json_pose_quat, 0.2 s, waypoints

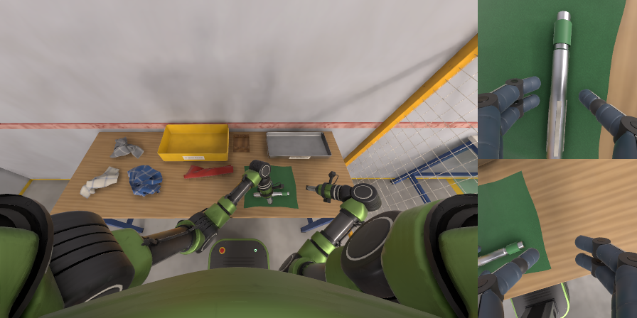R 376 -372 151, 37 -4 -93, -24 -97 -5, 42, tips 0 -30 146, 12 29 147, -12 28 147. L 403 -176 42, 17 -36 -92, -99 -2 -17, 45, tips 0 34 146, 12 -28 147, -12 -28 146. Base. Head 0 58. Camera 101 -2 881, 53 0 -85, 0 -100 0
{"right": {"position": [0.376, -0.372, 0.151], "rotation": [0.002, -0.974, 0.122, -0.192], "gripper": 0.042, "thumb": [0.000, -0.030, 0.146], "index": [0.012, 0.029, 0.147], "middle": [-0.012, 0.028, 0.147]}, "left": {"position": [0.403, -0.176, 0.042], "rotation": [0.068, 0.690, -0.695, 0.189], "gripper": 0.045, "thumb": [0.000, 0.034, 0.146], "index": [0.012, -0.028, 0.147], "middle": [-0.012, -0.028, 0.146]}, "base": [0.000, 0.000, 0.000], "head": [-0.001, 1.014]}

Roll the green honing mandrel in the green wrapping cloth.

{"right": {"position": [0.375, -0.371, 0.137], "middle": [-0.012, 0.029, 0.147]}, "left": {"position": [0.400, -0.168, 0.056], "rotation": [0.066, 0.723, -0.664, 0.179], "gripper": 0.043, "thumb": [0.000, 0.031, 0.145], "index": [0.012, -0.029, 0.147]}}
